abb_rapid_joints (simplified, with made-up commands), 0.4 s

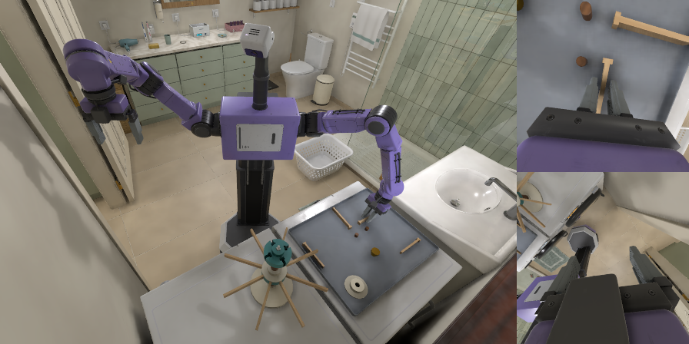R joints 169 37 27 63 68 159 114, 431 -413 581, 0 0 -100, 0 -100 0, 94. L joints 134 36 -41 104 53 -41 38, 324 528 28, 11 -24 -97, -89 -46 1, 22. Torso joints 824. Base. Camera 1013 -67 1022, -71 6 -70, 4 100 4
T_ROB_R: MoveAbsJ [169.2,36.8,27.0,62.7,67.6,158.8,113.6], v10, fine, tool0;
T_ROB_R: g_MoveTo 94.0;
T_ROB_L: MoveAbsJ [133.7,35.8,-40.6,103.8,52.9,-41.2,38.2], v10, fine, tool0;
T_ROB_L: g_MoveTo 21.9;
Set_torso [823.5];
Set_base [0.0,0.0,0.0];

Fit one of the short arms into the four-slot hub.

T_ROB_L: MoveAbsJ [132.6,36.5,-39.7,103.1,53.1,-40.6,37.7], v20, fine, tool0;
T_ROB_L: g_MoveTo 0.0;
